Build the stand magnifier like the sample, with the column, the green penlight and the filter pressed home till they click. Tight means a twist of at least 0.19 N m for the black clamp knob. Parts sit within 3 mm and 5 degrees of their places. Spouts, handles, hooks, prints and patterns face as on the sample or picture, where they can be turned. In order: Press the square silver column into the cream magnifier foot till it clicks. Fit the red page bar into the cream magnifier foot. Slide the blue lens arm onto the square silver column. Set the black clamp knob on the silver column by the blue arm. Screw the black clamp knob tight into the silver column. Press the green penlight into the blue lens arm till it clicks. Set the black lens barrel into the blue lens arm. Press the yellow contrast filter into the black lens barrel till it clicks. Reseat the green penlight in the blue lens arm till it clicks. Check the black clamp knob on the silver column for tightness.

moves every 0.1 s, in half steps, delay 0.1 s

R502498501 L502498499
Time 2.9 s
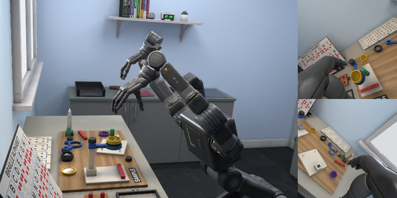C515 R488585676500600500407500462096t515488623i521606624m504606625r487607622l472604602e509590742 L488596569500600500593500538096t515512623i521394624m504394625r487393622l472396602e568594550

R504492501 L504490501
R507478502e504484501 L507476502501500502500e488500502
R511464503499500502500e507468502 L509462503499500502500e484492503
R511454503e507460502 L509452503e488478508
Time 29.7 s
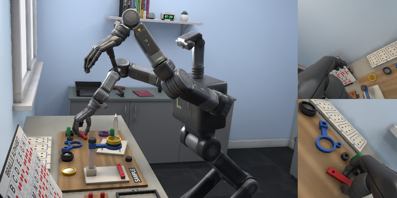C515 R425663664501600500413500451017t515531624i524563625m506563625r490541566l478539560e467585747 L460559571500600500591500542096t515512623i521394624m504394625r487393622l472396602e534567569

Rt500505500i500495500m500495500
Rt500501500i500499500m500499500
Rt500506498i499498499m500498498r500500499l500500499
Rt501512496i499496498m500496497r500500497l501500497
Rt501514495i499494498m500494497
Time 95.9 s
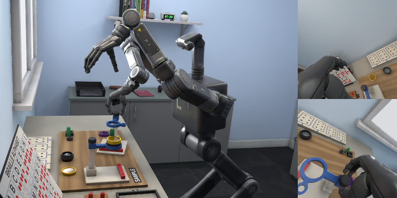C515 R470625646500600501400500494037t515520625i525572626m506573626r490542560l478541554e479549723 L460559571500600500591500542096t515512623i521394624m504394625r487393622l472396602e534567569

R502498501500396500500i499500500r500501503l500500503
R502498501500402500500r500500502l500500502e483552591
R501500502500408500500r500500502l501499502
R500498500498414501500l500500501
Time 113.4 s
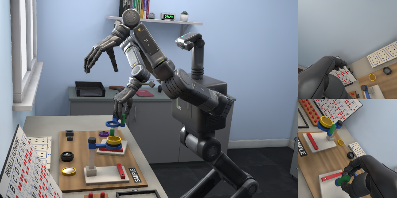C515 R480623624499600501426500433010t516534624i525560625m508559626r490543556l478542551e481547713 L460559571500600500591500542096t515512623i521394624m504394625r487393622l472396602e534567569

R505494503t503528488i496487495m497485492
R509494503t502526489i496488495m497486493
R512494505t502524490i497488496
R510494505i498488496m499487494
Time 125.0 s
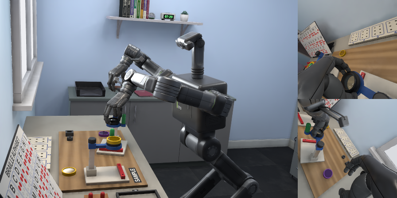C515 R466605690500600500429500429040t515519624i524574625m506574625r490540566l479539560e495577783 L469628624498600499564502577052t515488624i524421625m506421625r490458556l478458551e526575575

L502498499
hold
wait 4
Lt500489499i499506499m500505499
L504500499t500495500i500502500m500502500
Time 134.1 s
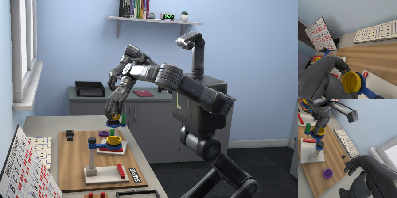C515 R466605690500600500429500429040t515519624i524574625m506574625r490540566l479539560e495577783 L469622625500600500554500584050t515488625i524422626m506423625r490457555l478459551e527564581

hold
L503498497
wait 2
Lt502487499
L501498498499500502500
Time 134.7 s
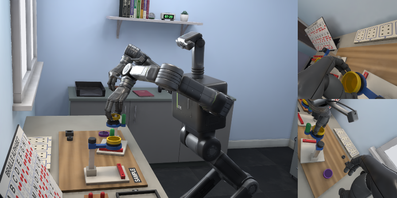C515 R466605690500600500429500429040t515519624i524574625m506574625r490540566l479539560e495577783 L469622625500600500553500584050t515488625i524422626m506423625r490457555l478459551e527564581

L498500494
L498502494
L501506498501500502500
L504506499
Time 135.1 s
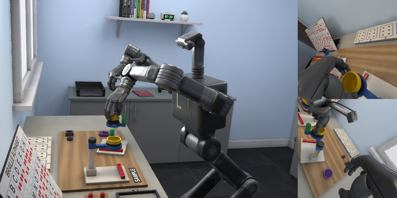C515 R466605690500600500429500429040t515519624i524574625m506574625r490540566l479539560e495577783 L469623624499600500553501585050t516488625i524422626m506423625r490457555l478459551e527564581

L504508499
L502510499
L502508499
L502504499
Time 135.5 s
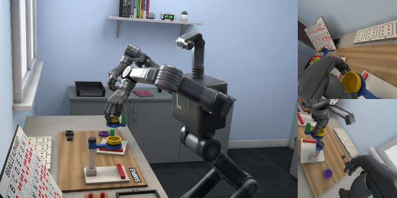C515 R466605690500600500429500429040t515519624i524574625m506574625r490540566l479539560e495577783 L469625624499600500553501585050t516488625i524422626m506423625r490457555l478459551e527565581

hold
hold
L502498499
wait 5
L504502499t500480497i499511498m500509497r500500501l500500501
L504506499t502468493i498516497m500515496
L502512499t502464491i498518496m500516495
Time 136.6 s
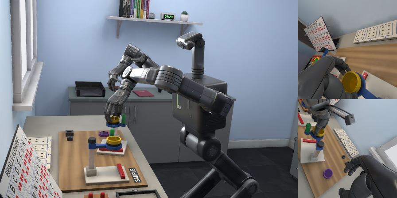C515 R466605690500600500429500429040t515519624i524574625m506574625r490540566l479539560e495577783 L469625624498600500553501584050t515488624i524422626m506424625r490457556l478459551e527565580

L502516499m500516495
L502520499l500500499
L501524498r500500499
L501528498
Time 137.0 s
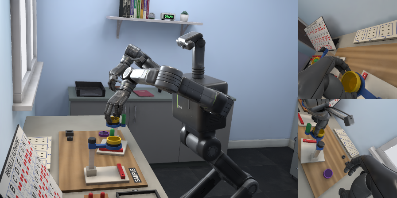C515 R467604691499600500429500429040t515519624i524574625m506574625r490540566l479539560e495577783 L469626624497600500553502585049t515487624i524422625m506424625r490457556l478459551e526566580

L503532497
hold
hold
L502514499t502472494i499514498m500513497
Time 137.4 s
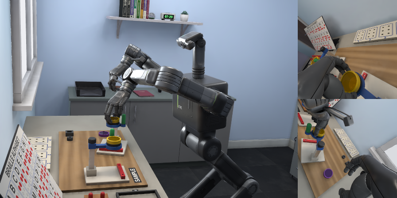C515 R467605691499600500429500429040t515519624i524574625m506574625r490540566l479539560e495577783 L469626624497600500553502585049t515487624i524423625m506424624r490457556l478459551e526567580

L502500499t501489499i499505499m500505499
L501498498t500501500i499500500m500500501
L502498499t500501500i500499500m500499500
L504494499t500501500i500498500m500498500
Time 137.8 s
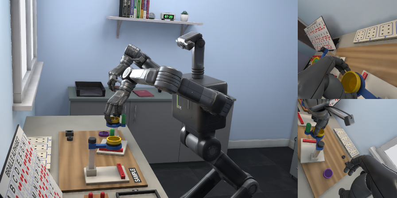C515 R466605690500600500429500429040t515519624i524574625m506574625r490540566l479539560e495577783 L469625624499600500553501585052t515489624i524422625m506423625r490457556l478459551e526566580

L504490499t500501500i500498500m500498500
L504478499500502500500t500504500i500495500m500495500r500500501l500500501
L505466496500504500500t500507500i500491500m500491500r500502504l501501504
L515452487500514500500t500505500i500493500m500492500r500501503l501503504
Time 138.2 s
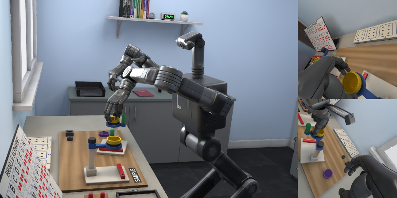C515 R466605690500600500429500429040t515519624i524574625m506574625r490540566l479539560e495577783 L469622624499600500554501584059t515492624i524417625m506418625r490457556l478459551e528564580

L528444475500524500500r500502506l500501504
L545450461500530500500m500498500r500501504l500500503e559478440
L559466453500532500500r500500504l501500503e569488431
L562478450499532498500r500500502l501500502e574498428
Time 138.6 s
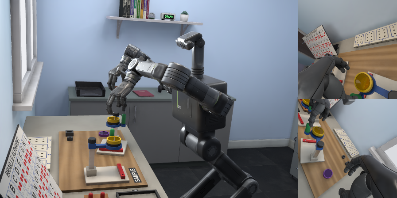C515 R466605690500600500429500429040t515519624i524574625m506574625r490540566l479539560e495577783 L476612618499600500569501573069t514496624i524412625m506412625r490459563l478460556e540560568

L560484451501532498500t501499500r500500502l500500502
L549488460501526498500r500500502l500500502
L536492468500518500500r500500502
L520494482500510500500
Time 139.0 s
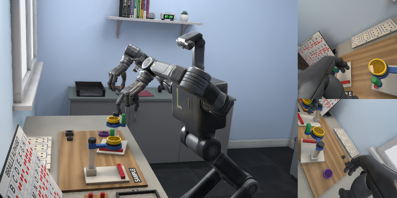C515 R467605690500600500429500429040t515519624i524574625m506574625r490540566l479539560e495577783 L488609609499600500583500556069t515495624i524412625m506412625r490459565l478461559e554563555

hold
hold
hold
L502500499
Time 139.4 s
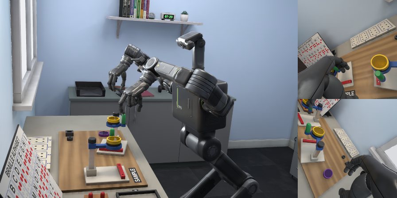C515 R466605690500600500429500429040t515519624i524574625m506574625r490540566l479539560e495577783 L489609607499600500584500554069t515495624i524412625m506412625r490459566l478461560e555563555

hold
hold
L502500499
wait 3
L498498507500484500500t500493500i500507500m500506500
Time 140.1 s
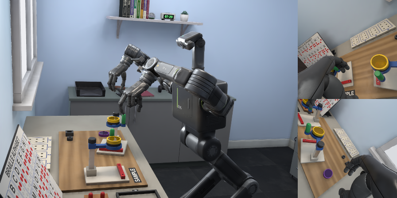C515 R466605690500600500429500429040t515519624i524574625m506574625r490540566l479539560e495577783 L489609607500600500584500554069t515495624i524412625m506412625r490459566l478461560e555563555

L494498516500468500500t500487500i500512500m500511500
L492496523500462500500t500487500i500513500m500512500
L492496523500460500500t500489500i500511500m500512500e461470549
L492496521500462500500t500497500i500502500m500501500e471458555
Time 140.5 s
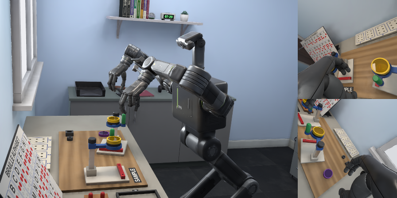C515 R466605690500600500429500429040t515519624i524574625m506574625r490540566l479539560e495577783 L487609611500600500570500571044t515483624i524425625m506423625r490459566l478461560e547558563

L493496519500462500500t501487498i499506499m500505499r500500498l501500498e477456557
L493496519500462500500t500499500i500502500m500503500r500501500l501500500e481454562
L494496521500462500500t500497500i500502500m500503500e485452567
L492496521500464500500t501487497i499508499m500508498r500500498l500500499e487458567
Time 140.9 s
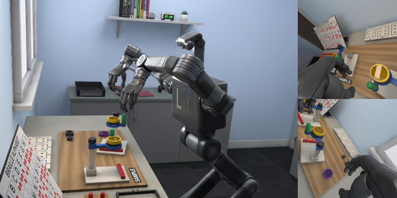C515 R466605690500600500429500429040t515519624i524574625m506574625r490540566l479539560e495577783 L485608616500600500546500589031t516475624i524430625m506429625r490460566l479461559e542548577

L493498519500464500500t500498500i500501500m500501500r500499500l500500501e478478559
L493498519500462500500t499505501i500498501m500498501r500500501l500500501
L491500519500462500500i501495501
L491504519500462500500e473498550
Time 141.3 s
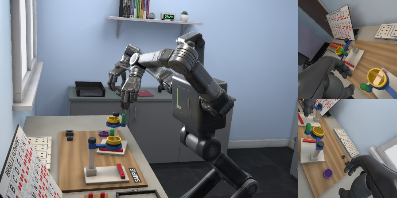C515 R466605691500600500429500429040t515519624i524574625m506574625r490540566l479539560e495577783 L483608621500600500519500598029t515474624i523431625m506430625r490460566l479461560e537545588

L495508518500464500500e483488555
L498516513500470500500e486492544
L500522506500478500500
L502516499
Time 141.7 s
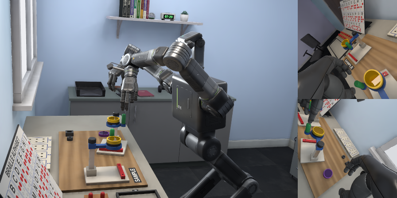C515 R466605691500600500429500429040t515519624i524574625m506574625r490540566l479539560e495576783 L481611624500600500494500600033t515477624i524429625m506429625r490460566l479461560e533545596

hold
L501498498501500502500
hold
hold
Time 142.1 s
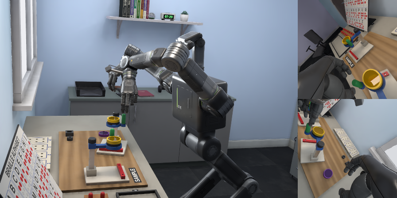C515 R466605690500600500429500429040t515519624i524574625m506574625r490540566l479539560e495576783 L481613624500600500491500600033t515477624i524429625m506429625r490460566l479461560e533545596

hold
hold
L503510497
L503524497
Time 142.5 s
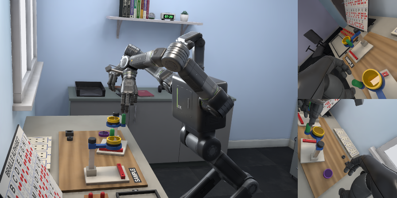C515 R466605690500600500429500429040t515519624i524574625m506574625r490540566l479539560e495576783 L481614624500600500491500600033t515477624i524429625m506429625r490460566l479461560e533545596

L501530498
L501532498
L501530498
L503526497
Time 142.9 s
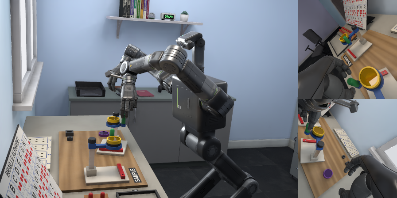C515 R466605690500600500429500429040t515519624i524574625m506574625r490540566l479539560e495576783 L481621624500600500491500600033t515477624i524429625m506429625r490460566l479461560e530548596

L504514499
hold
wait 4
L501496498
hold
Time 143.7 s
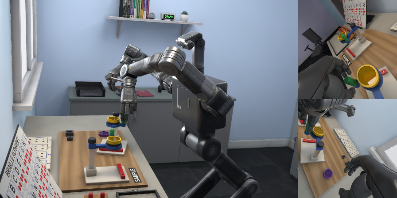C515 R466605690500600500429500429040t515519624i524574625m506574625r490540566l479539560e495576783 L481623624500600500491500600033t515477624i524429625m506429625r490460566l479461560e530549595

hold
L502498499
hold
Lt500495500i500505500m500505500
hold
Lt500495500i500505500m500505500
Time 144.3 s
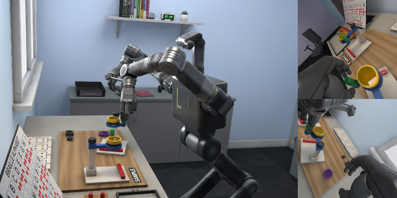C515 R466605690500600500429500429040t515519624i524574625m506574625r490540566l479539560e495576783 L481622624500600500491500600028t515475624i524432625m506432625r490460566l479461560e530549595

Lt500496500i500505500m500505500
Lt500496500i500505500m500505500
Lt500496500i500506500m500505500
Lt500501500i500506500m500505500
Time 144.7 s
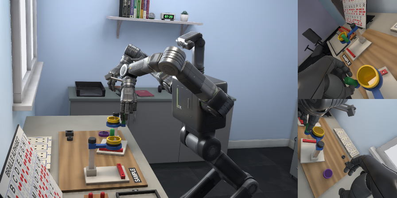C515 R466605690500600500429500429040t515519624i524574625m506574625r490540566l479539560e495576783 L481622624500600500491500600017t515470624i524438626m506438625r490460566l479461560e530549595

Li500506500m500505500
Li500501500m501505500
Lm501505500
Lm500503500
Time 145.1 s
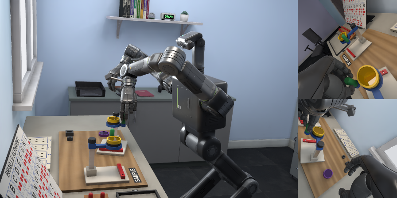C515 R466605690500600500429500429040t515519624i524574625m506574625r490540566l479539560e495576783 L481622624500600500491500600014t515472624i524442626m506444626r490460566l479461560e530549595

Lt500494499i499505499m499501499r500500499l500500499
Lt501489497i499507498m499503497r500500497l500500497
Lt501490498
Li499506498m500504498r500500497l501500497
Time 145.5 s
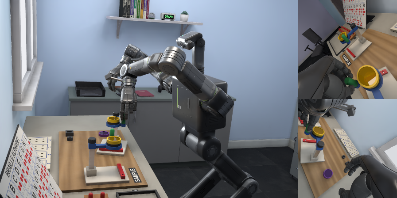C515 R466605690500600500429500429040t515519624i524574625m506574625r490540566l479539560e495576783 L481622624500600500491500600012t515470624i524443626m506444625r490460564l479461558e530549596

Lr500500497
Ll501499498
Lr500500497l500500498
hold
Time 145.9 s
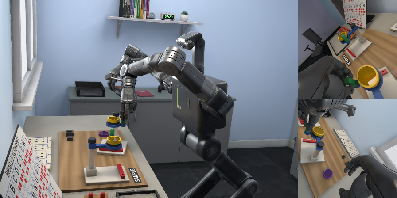C515 R466605690500600500429500429040t515519624i524574625m506574625r490540566l479539560e495576783 L481622624500600500491500600011t515470624i525443626m506444625r491460560l479460554e530549595

L502502499t501486496i498509497m500506497r499499498l500500498
L502506499t502478492i497513495m499510495
L502512499t502476491i497514495m499510495r500499498l500499498
L502516499t503473490i496515494m499512494r500499498
L502518499t504471488i496517493m500514493
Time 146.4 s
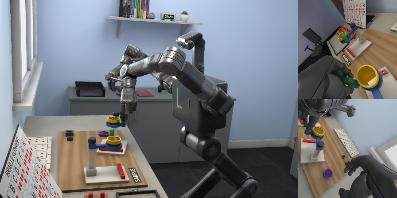C515 R467605691500600500429500429040t515519624i524574625m506574625r490540566l479539560e495576783 L481623624499600499491500600009t514468624i525443626m505445625r490459558l479460552e529550595

L502522499t505469486i495519492m500515492r500499499l500499499
L502526499t504468486i495518492r500499499
L498528501t503468486
L496528501r499499499
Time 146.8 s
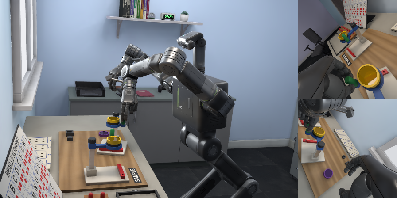C515 R467604691499600500429500429040t515519624i524574625m506574625r490540566l479539560e495576783 L482624623499600499491501600010t516469624i523443626m509445624r490458556l478458551e529550595

hold
hold
L498510501
L498496501
L498492501
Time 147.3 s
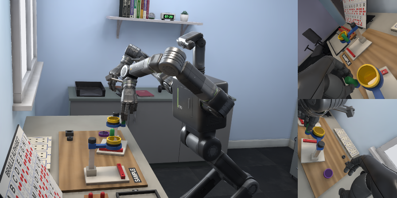C515 R467605691500600500429500429040t515519624i524574625m506574625r490540566l479539560e495577783 L481623624500600499491501600010t516468624i523442626m508444625r490458556l478458551e529550595

L500492500
L500492500
hold
hold
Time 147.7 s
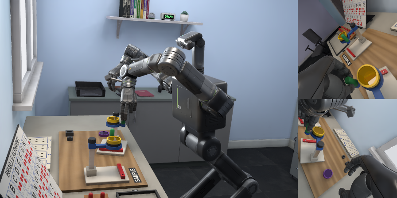C515 R466605690500600500429500429040t515519624i524574625m506574625r490540566l479539560e495576783 L481623624500600499491501600010t516468624i523442626m508444625r490458556l478458551e529550595

hold
L502492499
hold
L502490499
L502490499
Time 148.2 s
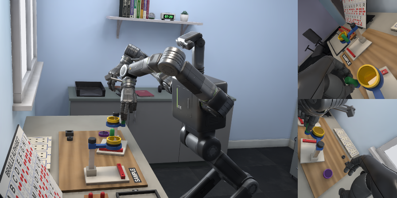C515 R466605690500600500429500429040t515519624i524574625m506574625r490540566l479539560e495576783 L481623624500600500491501600010t516468624i523442626m508444625r490458556l478458551e530549595

L502490499
L502490499
L502490499
L502490499
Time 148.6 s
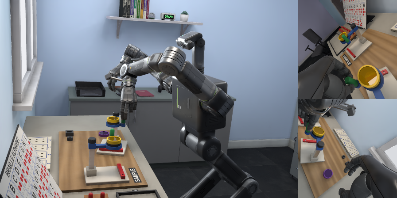C515 R466605690500600500429500429040t515519624i524574625m506574625r490540566l479539560e495576783 L481622624500600500491500600010t516468624i523442626m508444625r490458556l478458551e530549595

L502490499
L502488499
L502486499
L502486499
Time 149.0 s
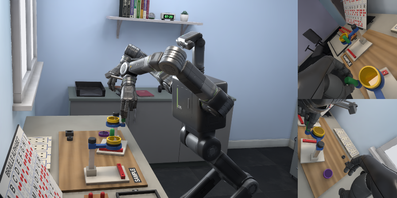C515 R466605690500600500429500429040t515519624i524574625m506574625r490540566l479539560e495576783 L481619624500600500491500600010t516468624i523442626m508445625r490458556l478458551e531548595

L503490497t502475490i498515494m497513493r500499499
L503494497t502477492i498514495m497512494
hold
L502498499
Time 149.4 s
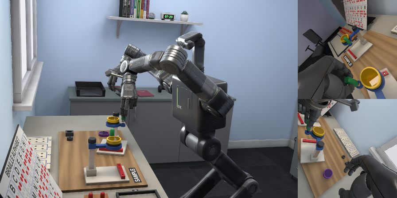C515 R466605690500600500429500429040t515519624i524574625m506574625r490540566l479539560e495576783 L481618624500600500491500600010t516469624i524442626m507445625r490457556l478458551e531548595

hold
L502500499499500498500
L500502500496500495500
L500506500494500495500
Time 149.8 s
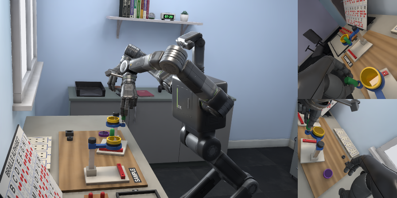C515 R466605690500600500429500429040t515519624i524574625m506574625r490540566l479539560e495576783 L481618624501600499491501600010t516469624i524442626m507445625r490457555l478458551e530548596

L500508500497500497500
L501506498
L501506498
L504508499
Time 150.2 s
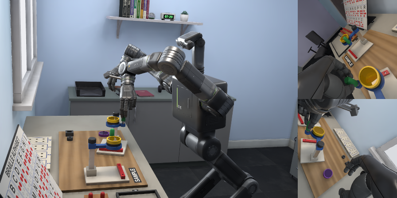C515 R466605691500600500429500429040t515519624i524574625m506574625r490540566l479539560e495576783 L481620624503600497491503600010t516469624i524442626m507445625r490457555l478458551e529549597

L504510499
L502510499
L502512499
L502498499t503475491i497515494m498512493
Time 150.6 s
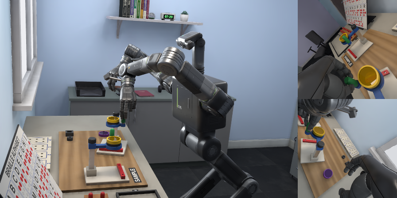C515 R466605690500600500429500429040t515519624i524574625m506574625r490540566l479539560e495576783 L481622624503600497491503600010t516469624i524442626m507445625r490457555l478458551e528550597

Lt503472489i497517493m498513492
hold
Lm500511494
hold
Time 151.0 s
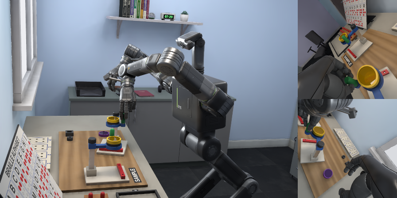C515 R466605690500600500429500429040t515519624i524574625m506574625r490540566l479539560e495576783 L481622624503600497491503600008t516468624i525443626m505448623r490457555l478458551e529550597

hold
Lt503471488i495519492
L504500499t503468486i494520491m500511494
L504506501
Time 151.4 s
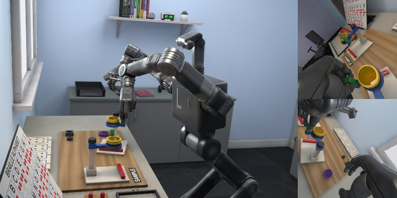C515 R466605690500600500429500429040t515519624i524574625m506574625r490540566l479539560e495576783 L481622624503600497491503600007t516468624i527443626m506448623r490457555l478458551e529550597

L504512501t502471488m499508496
L502514499t495475490i500520492m498501500
L502518499t494472488i501522491m499500500
L502520499t494470486i500524489m500503498
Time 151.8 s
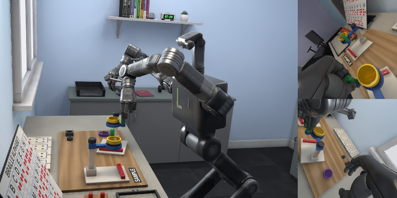C515 R467605691500600500429500429040t515519624i524574625m506574625r490540566l479539560e495576783 L481623624503600497491503600006t521467624i522440627m506452622r490457555l478458551e528551597

L502522499i495525489m500505497
L501526498t500471487i495521491m499508495
L501526498i497523491
hold
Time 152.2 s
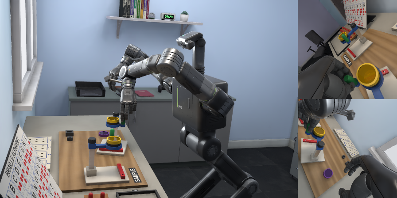C515 R467605691499600500429500429040t515519624i524574625m506574625r490540566l479539560e495576783 L481624624502600497491503600003t519465623i526439627m504454620r490457555l478458551e528551597

hold
Lm501500500
hold
L505512494t500477490i494521492m501499501
